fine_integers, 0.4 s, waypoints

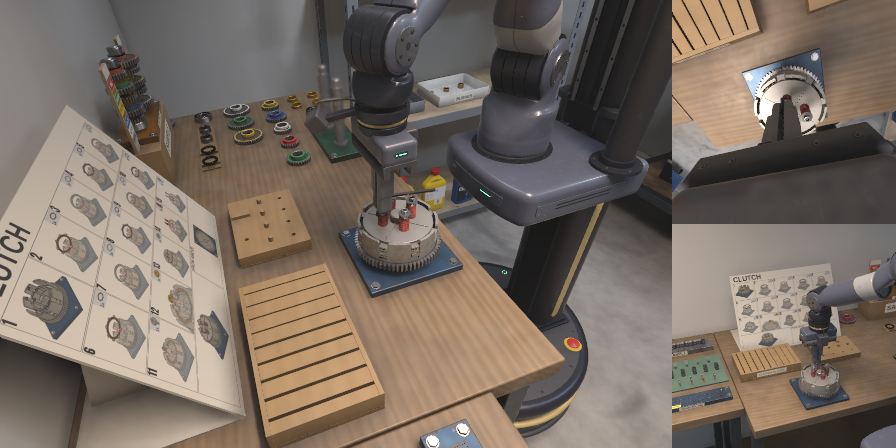R 445 189 997, 0 0 -100, 2 -100 0, 4. Base. Camera 635 631 1344, -20 -75 -63, -95 31 -8
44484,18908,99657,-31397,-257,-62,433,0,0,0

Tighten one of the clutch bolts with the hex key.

44539,18667,99642,-30360,7860,26,34,-4,-11,0
